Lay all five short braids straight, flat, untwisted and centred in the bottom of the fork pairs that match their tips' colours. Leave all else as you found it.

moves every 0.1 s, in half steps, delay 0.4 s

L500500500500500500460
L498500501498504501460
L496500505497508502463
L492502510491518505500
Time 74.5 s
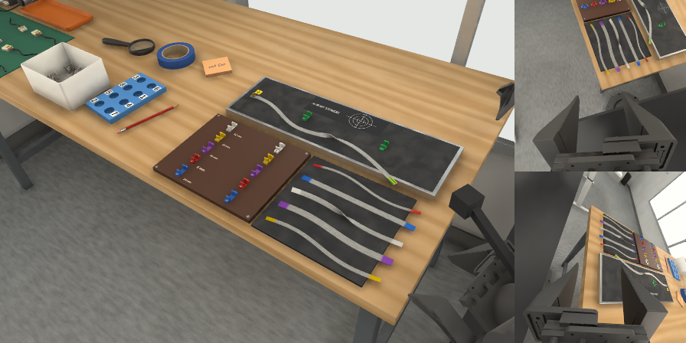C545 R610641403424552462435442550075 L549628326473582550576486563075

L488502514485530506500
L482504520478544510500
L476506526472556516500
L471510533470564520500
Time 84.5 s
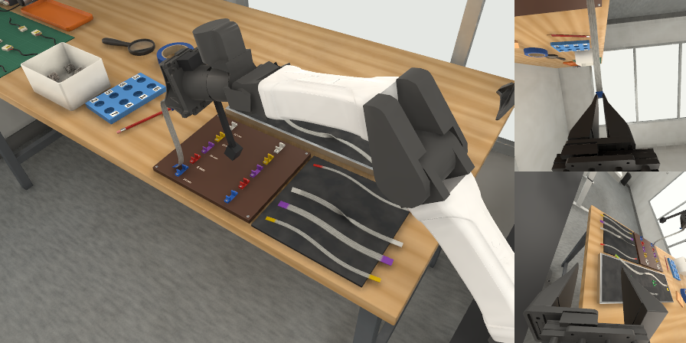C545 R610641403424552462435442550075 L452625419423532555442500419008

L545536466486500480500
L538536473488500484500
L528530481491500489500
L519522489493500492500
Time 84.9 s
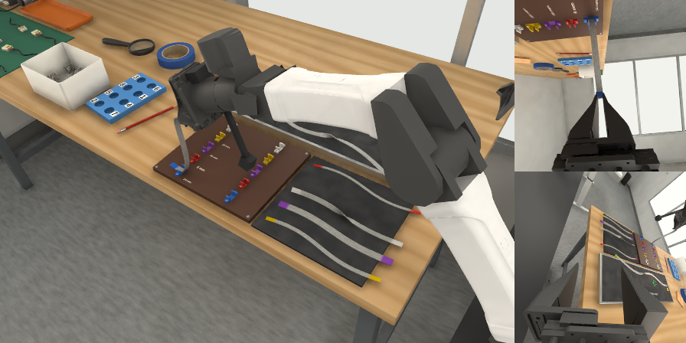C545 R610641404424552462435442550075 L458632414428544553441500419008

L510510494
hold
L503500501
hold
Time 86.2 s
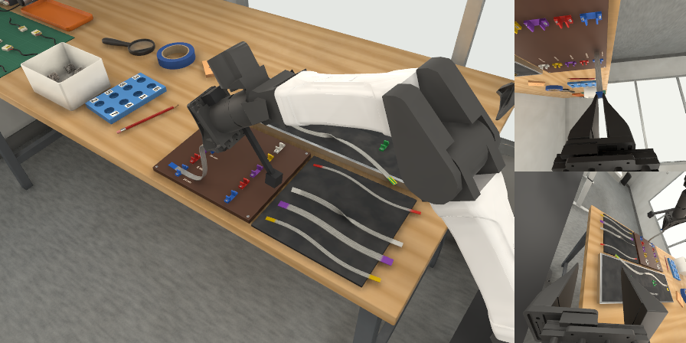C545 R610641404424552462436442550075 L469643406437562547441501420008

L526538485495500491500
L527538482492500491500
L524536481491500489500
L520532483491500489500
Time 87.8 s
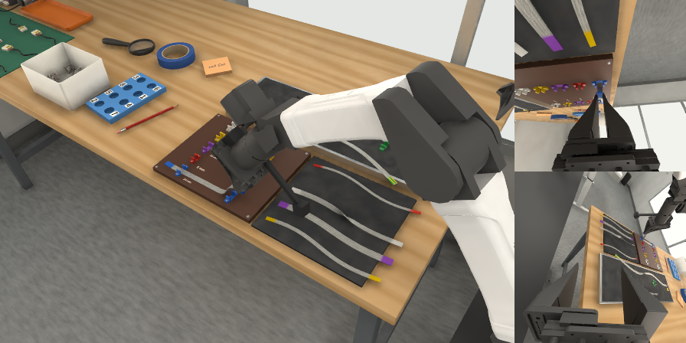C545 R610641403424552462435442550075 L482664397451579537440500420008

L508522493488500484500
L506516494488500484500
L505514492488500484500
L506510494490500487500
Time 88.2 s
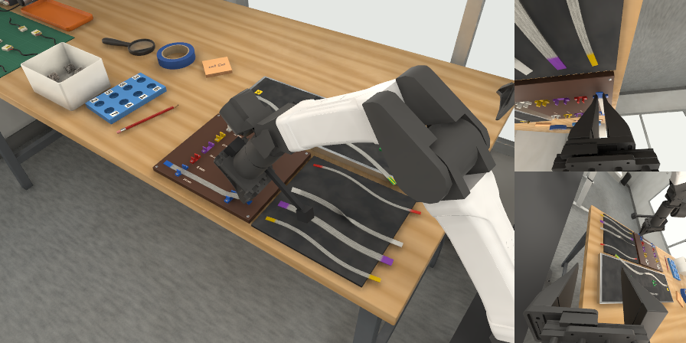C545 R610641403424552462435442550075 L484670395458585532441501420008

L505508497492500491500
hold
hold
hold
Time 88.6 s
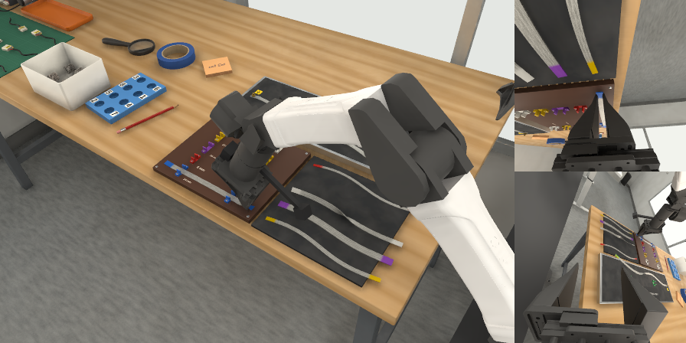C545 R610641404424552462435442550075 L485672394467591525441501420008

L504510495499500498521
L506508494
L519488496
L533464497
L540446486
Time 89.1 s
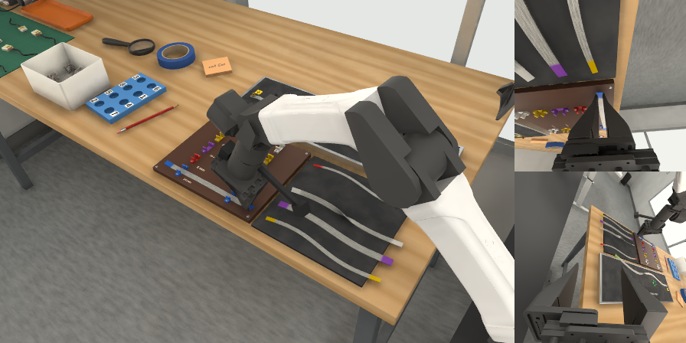C545 R610641404424552462435442550075 L485672394469592523440500420008

L548444474
L566462463503500498500
L587478455504498500500
L607488449505496501500
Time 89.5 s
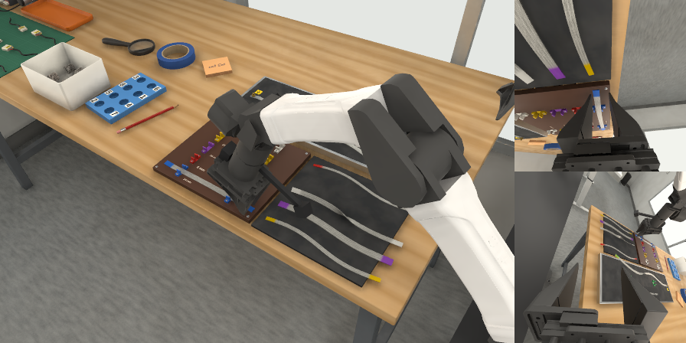C545 R610641403424552462435442550075 L488668392468592522441499419029

L619490441505496504500
L622494439504496507500
L619496441502496508500
L606498447501496506500
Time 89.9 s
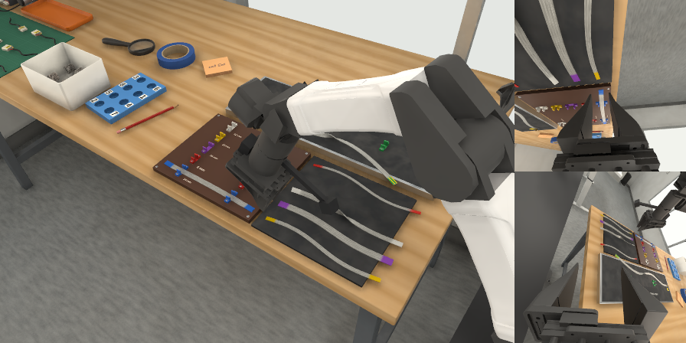C545 R610641404424552462435442550075 L498662386468592523441500419029

L593502452502496503500
L580512455502496503500
L572524457499496503500
L565536461499496503500
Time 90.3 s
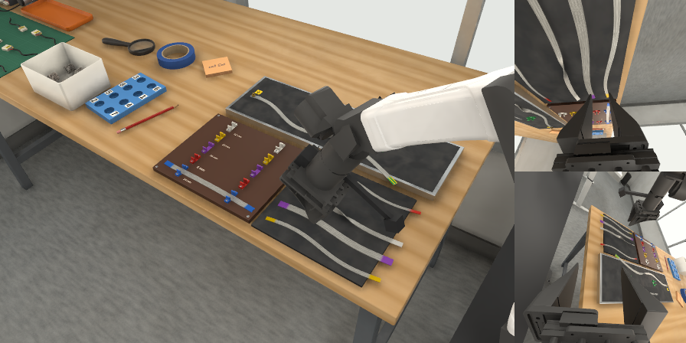C545 R610641404424552462435442550075 L521660376464590525443500418029

L559540465
L545534474502498503500
L531524482
L515514491
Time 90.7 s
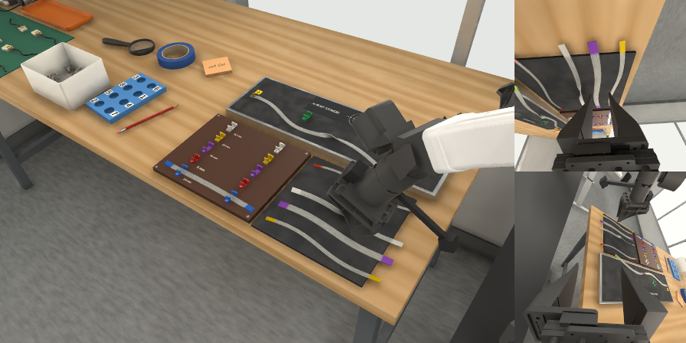C545 R610641404424552462436442550075 L537662367462589525445500417029

L507506496
hold
hold
L498504501
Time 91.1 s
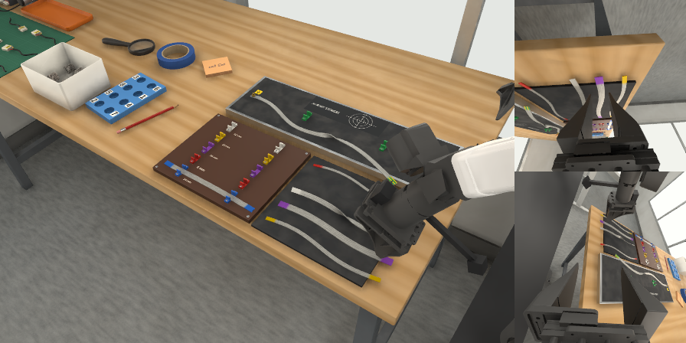C545 R610641403424552462435442550075 L547669362460588525446500416029

L497510499500498500500
L497518499
L497522499
L497522499
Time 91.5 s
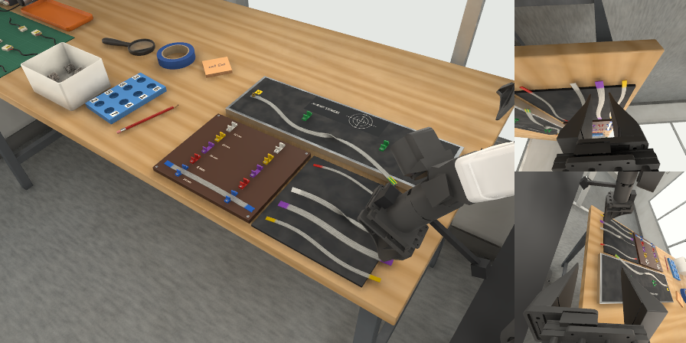C545 R610641404424552462435442550075 L547670362460588525446500416029

L500520500
L500514500
L500508500
hold
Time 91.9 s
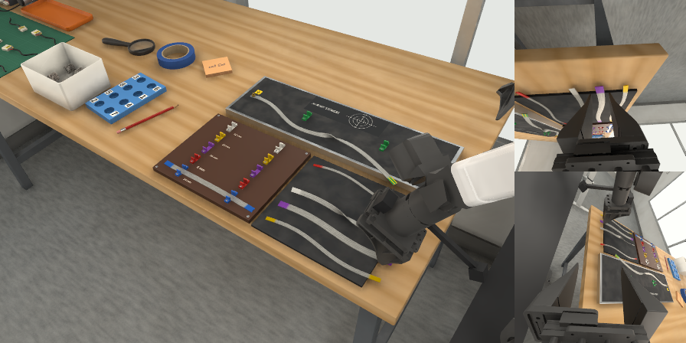C545 R610641403424552462435442550075 L547673362460588525447500416029

L500504500500500500481
hold
hold
L494502490495498503497
L494500490
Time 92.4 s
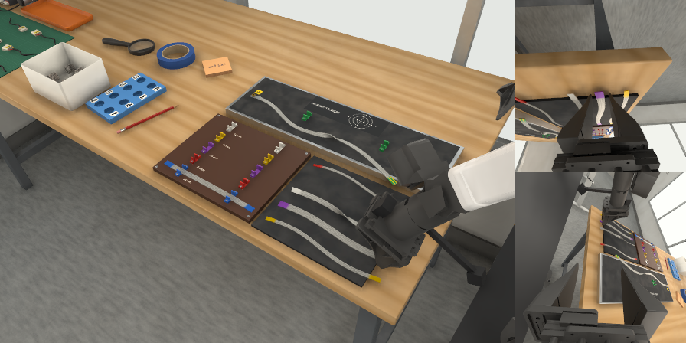C545 R610641403424552462435442550075 L547675362460588525446500416029

L492490491496498505500
L493488492
hold
hold
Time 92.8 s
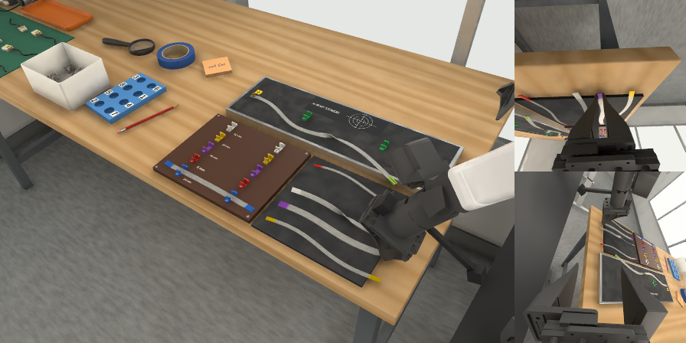C545 R610641403424552462435442550075 L548675363462588527446502416008

L490458503503500505505
L480418509505500509500
L471400515506500510497
L470406516504500511500
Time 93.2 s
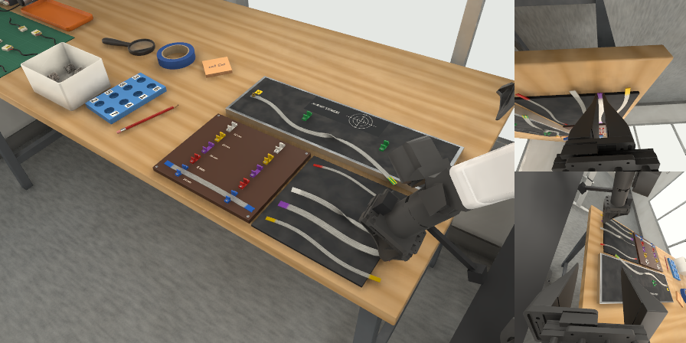C545 R610641404424552462435442550075 L547674362460588526446501416008

L464404526507502512497
L457400537509502515500
L449402544511504519500
L444412547512504521500
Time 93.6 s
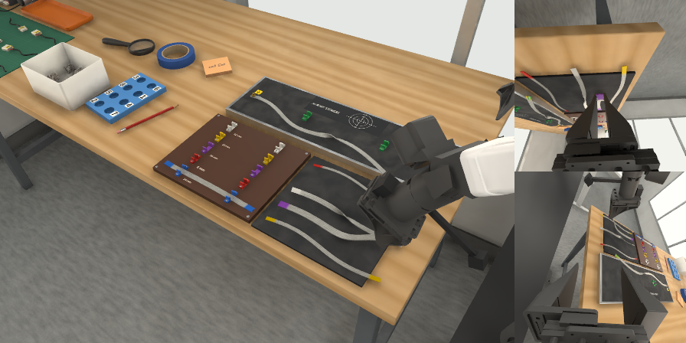C545 R610641404424552462436442550075 L544662364456585529446501416011

L442426551514506520500
L442438551515506521500
L449454544514504520505
L459468536512504516500
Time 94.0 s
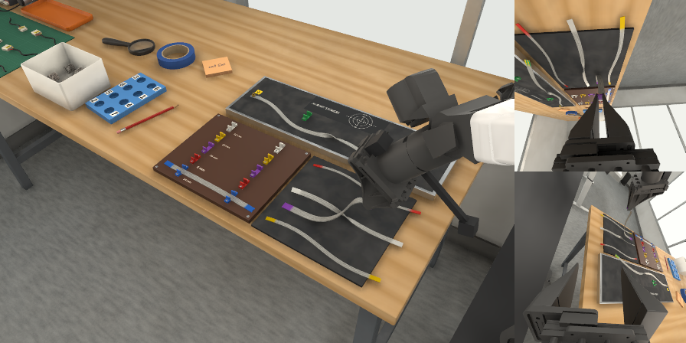C545 R610641403424552462435442550075 L536644370449579534445501417007

L474482522509502511500
L488492512504502507497
L496498505501500502500
hold
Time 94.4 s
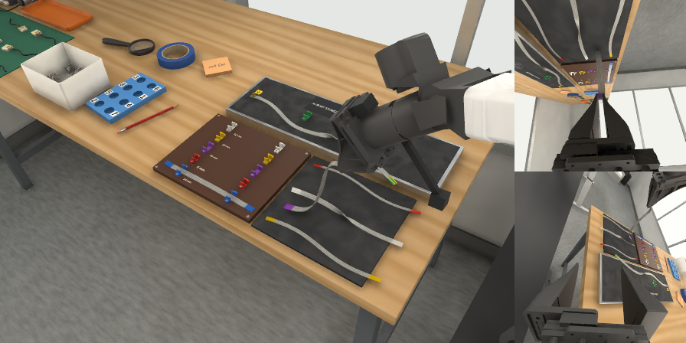C545 R610641403424552462435442550075 L526632379441568543442501419010

hold
L498498501
hold
hold
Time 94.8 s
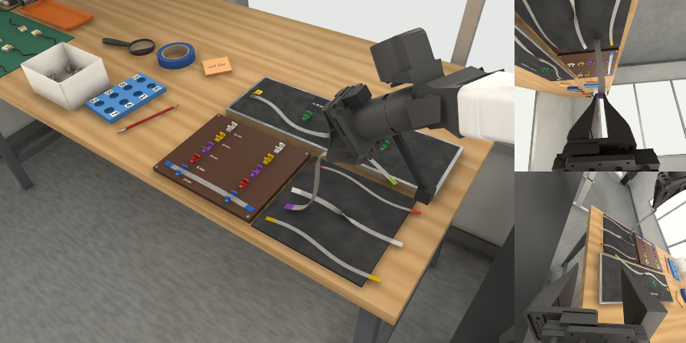C545 R610641404424552462436442550075 L523630382438564545441500419010

L491490508501500502500
L479482515503500505500
L468474524506502506500
L460468531507502508500
L447458540508500509500
L440450547509500511500
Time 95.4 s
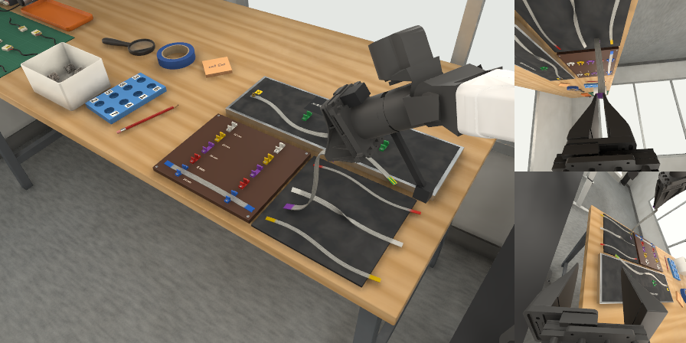C545 R610641404424552462435442550075 L522628383438563546441500419010

L438450556510502513500
L436454561510502513500
L435466566510502513500
L433478572511500514500
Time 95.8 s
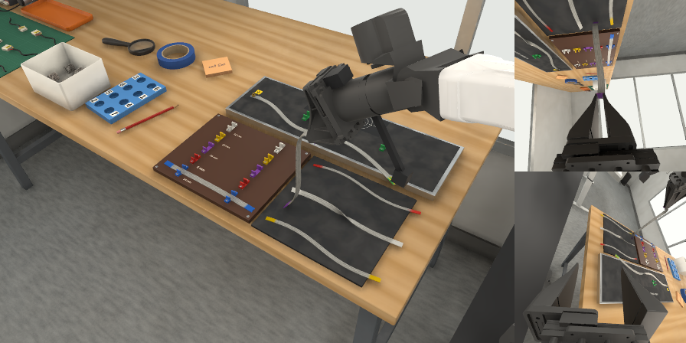C545 R610641404424552462435442550075 L513622389435558548441501419010

L433484579511502514500
L432486585514502515500
L427488589514502515500
L425494589512500516500
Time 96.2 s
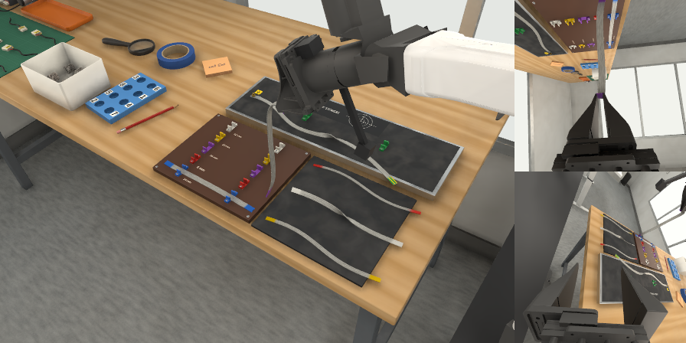C545 R610641403424552462435442550075 L501615400431550552440501420010

L423496583512500516500
L424498575512502516500
L429498568511502514500
L436496561510500513500
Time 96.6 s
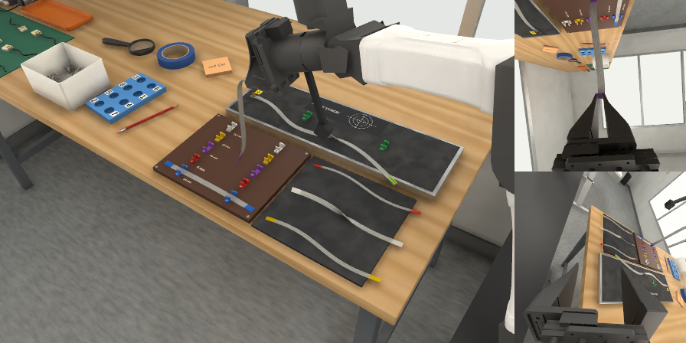C545 R610641404424552462435442550075 L488613416427539556439501420010

L443498550509500511500
L447498543508500509500
L457512533507500508500
L468526524506500506500
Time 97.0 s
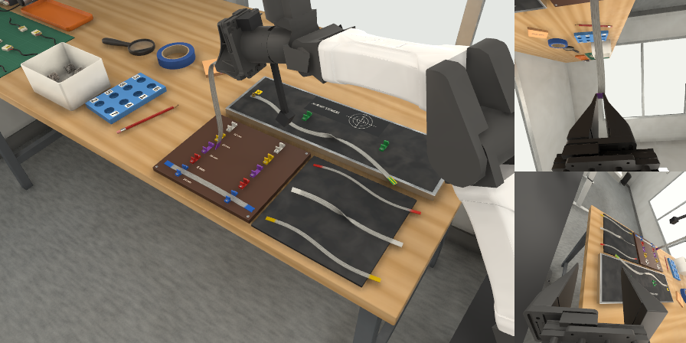C545 R610641404424552462436442550075 L474612429424528559439500421010

L480540514503500505500
L492544507
L500540504500502500500
L505538501
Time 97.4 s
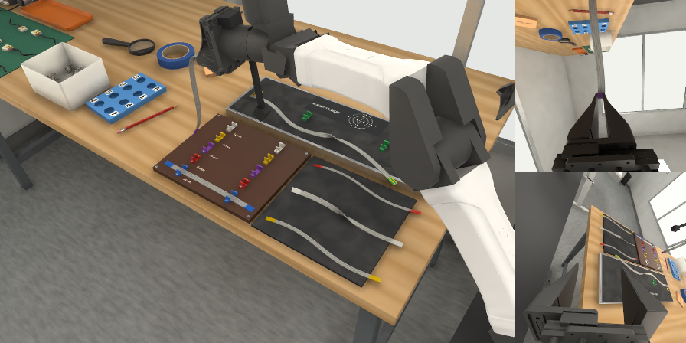C545 R610641403424552462435442550075 L464615437423521560439501421010

L514534496496500493500
L521538488491500489500
L532534479488500484500
L543534470482500478500
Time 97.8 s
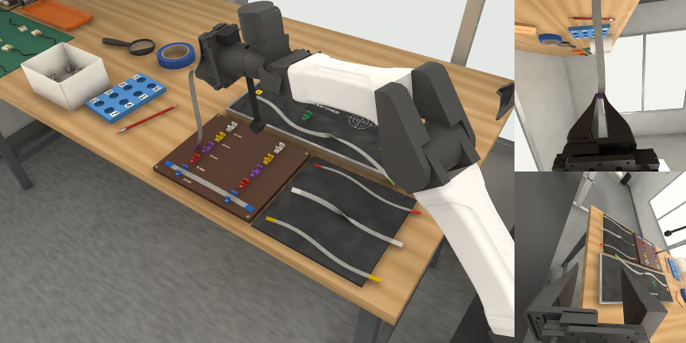C545 R610641404424552462435442550075 L464622438423521560439500421010

L549536464479500473500
L548536463478500471500
L545536466480500474500
L538536473483500480500
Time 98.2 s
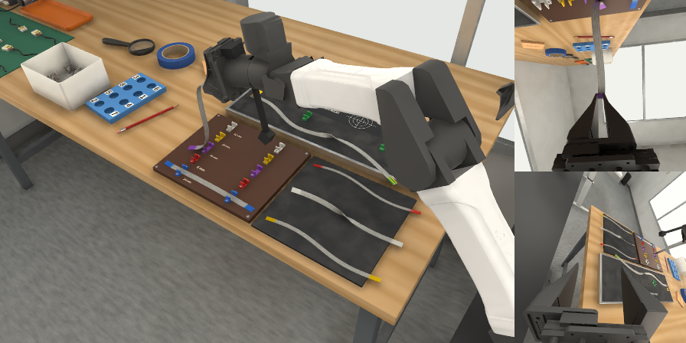C545 R610641403424552462436442550075 L468629435425531559439500421010

L528530481489500486500
L518522487492500491500
hold
L503502498
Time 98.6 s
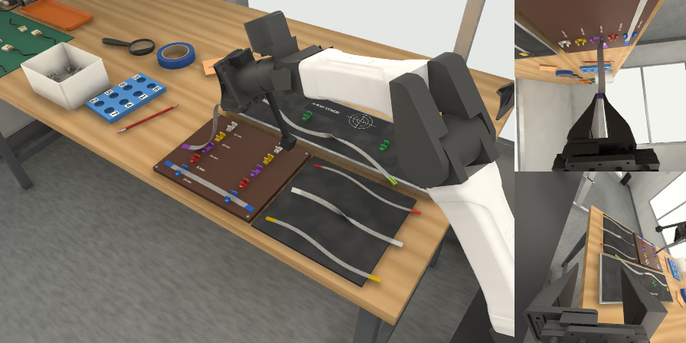C545 R610641404424552462435442550075 L478637428433553552439500421010

hold
hold
hold
hold
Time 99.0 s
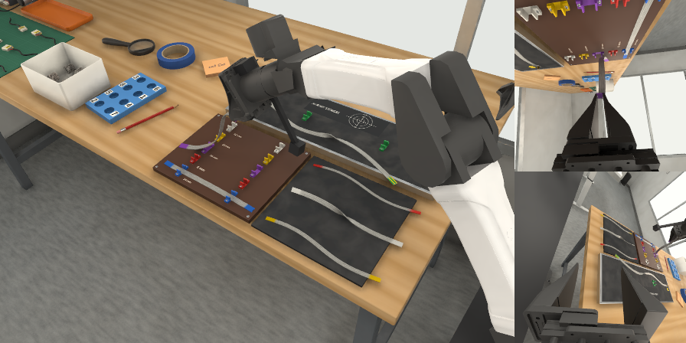C545 R610641403424552462435442550075 L480640426435557550439500421010

L497492502502502499500
L493486504501506497500
L488478512501510497500
L483474515499514498500
L479468519501514502500
L477462523505514504500
L468456528513512513500
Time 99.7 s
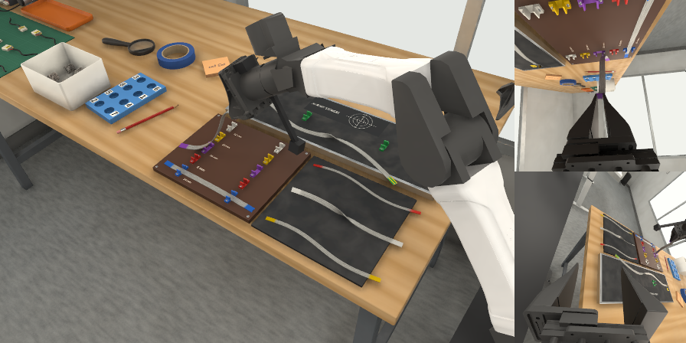C545 R610641404424552462435442550075 L480639427436557551438501422010

L459452533522512522500
L457450537531510528500
L459454536534510531500
L468460528530508527500
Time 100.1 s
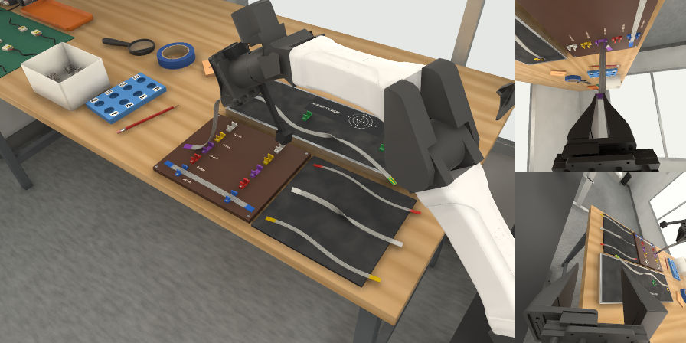C545 R610641403424552462435442550075 L476633430441557557431501428010

L476466521522506522500
L485478514514502512500
L494490506
L503510501500502500500
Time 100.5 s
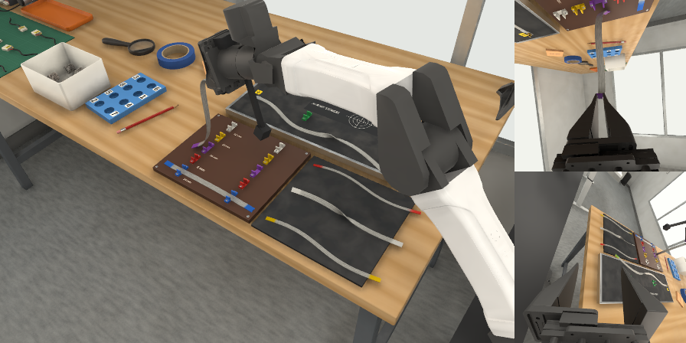C545 R610641404424552462436442550075 L468625436438536569426501433010

L508526498496502498500
L513532495495500496500
L519534489491500493500
L530534480486500488500
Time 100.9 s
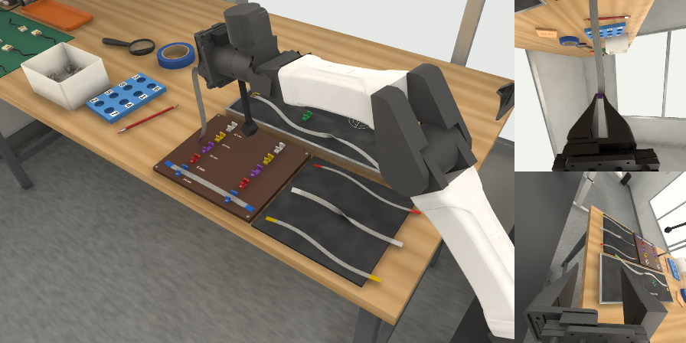C545 R610641403424552462435442550075 L465621439436522574425501434010

L539536472480502482500
L546536464476500479500
L548536460473500479500
L546536464477500481500
